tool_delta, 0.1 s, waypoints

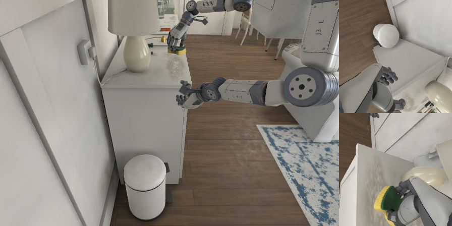R 49 414 1156, -10 97 22, -67 10 -74, 35, tips 16 20 124, 21 70 125, 4 69 125, -13 67 122, -27 67 109. L 55 431 730, -35 3 94, 17 -98 10, 50, tips 15 -15 125, 21 -79 125, 4 -79 125, -12 -80 122, -27 -82 109. Camera 1360, 1 60 80, 100 -2 0

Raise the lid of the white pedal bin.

R584581460512508502489t499503500i500497500m500497499r500496499l500497500 L502500493500500500501t500500500i500500500m500500500
